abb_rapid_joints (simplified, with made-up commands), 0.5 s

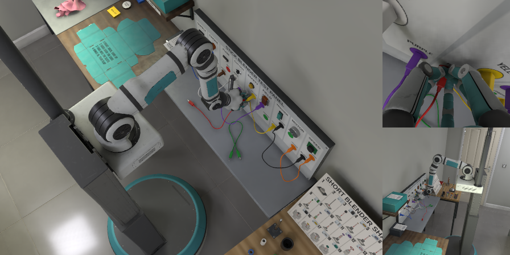R joints 3 72 105 7 -46 108, 657 -47 147, 74 -12 -66, -35 -91 -23, 5, tips 0 -8 144, 4 0 141, 6 8 145, -3 13 146, -10 -8 146. Torso joints 956. Base. Camera -69 -649 1692, 25 38 -89, 75 -66 -7
MoveAbsJ [2.6,72.1,104.6,6.5,-45.6,107.8], v10, fine, tool0;
g_MoveTo 4.9;
Set_thumb [0.0,-7.9,143.6];
Set_index [4.2,-0.4,141.4];
Set_middle [5.6,8.4,145.3];
Set_ring [-2.9,13.1,145.9];
Set_little [-10.3,-7.9,146.1];
Set_torso [956.2];
Set_base [0.0,0.0,0.0];

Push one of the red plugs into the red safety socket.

MoveAbsJ [2.4,75.3,104.7,6.1,-55.4,108.0], v30, fine, tool0;
g_MoveTo 18.9;
Set_thumb [0.0,3.1,133.6];
Set_index [-10.8,3.6,127.4];
Set_middle [-7.4,-10.6,125.3];
Set_ring [9.1,-9.9,124.9];
Set_little [12.7,4.1,125.1];
Set_base [-0.3,0.0,0.0];
